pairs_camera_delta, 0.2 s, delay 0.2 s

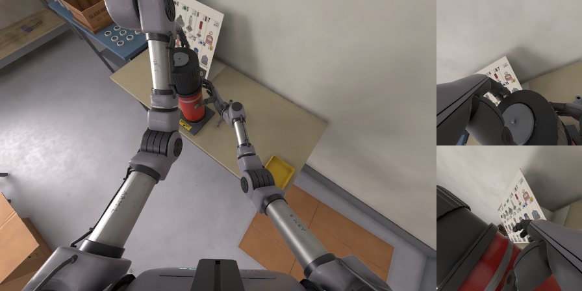R -101 -254 716, -99 -13 5, 14 -93 34, 96, tips 15 -32 111, 28 126 111, 5 126 112, -18 126 108, -44 120 88. L -145 -330 531, 2 31 95, -29 91 -30, 96, tips 15 12 123, 26 -105 125, 5 -106 125, -11 -40 66, -27 -38 60. Base. Camera 789, 0 -35 -94

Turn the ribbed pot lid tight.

R: position x=+0 y=+0 z=+0 thumb thumb_x=+0 thumb_y=-1 thumb_z=-1 index index_x=+0 index_y=+0 index_z=+0 middle middle_x=+0 middle_y=+0 middle_z=+1 ring ring_x=+0 ring_y=+0 ring_z=+0 little little_x=+0 little_y=+0 little_z=+0 | L: position x=+0 y=+0 z=+0 rotation rx=+0.0 ry=-16.2 rz=-42.7 thumb thumb_x=-1 thumb_y=-1 thumb_z=+0 index index_x=+0 index_y=+0 index_z=+0 middle middle_x=+0 middle_y=+0 middle_z=+0 ring ring_x=+0 ring_y=+0 ring_z=+0 little little_x=+0 little_y=+0 little_z=-1 | base forward=+0 left=+0 turn_left=+0.0
